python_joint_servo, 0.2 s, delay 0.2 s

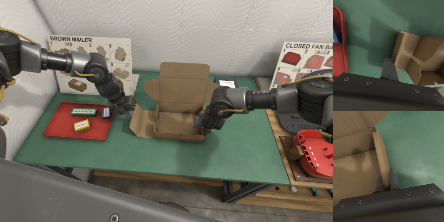R joints 81 6 -119 89 -52 -31 -19, 548 -53 27, 39 6 -92, 16 -99 1, 9. L joints 86 45 -118 101 -47 -2 -27, 491 280 65, 4 -24 -97, 15 -96 25, 0. Torso joints 858. Base. Head 14 54. Camera 119 18 694, 57 14 -81, 24 -97 0
right.servo_j([1.405, 0.105, -2.084, 1.550, -0.914, -0.541, -0.330])
right.gripper.move(0.009)
left.servo_j([1.509, 0.780, -2.065, 1.768, -0.827, -0.032, -0.470])
left.gripper.move(0.000)
torso.move(0.858)
base.move(0.000, 0.000, 0.000)
head.move(0.244, 0.944)

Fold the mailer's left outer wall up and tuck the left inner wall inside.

right.servo_j([1.397, 0.105, -2.091, 1.551, -0.895, -0.569, -0.334])
right.gripper.move(0.007)
left.servo_j([1.398, 0.796, -2.038, 1.690, -0.686, 0.013, -0.569])
head.move(0.244, 0.942)
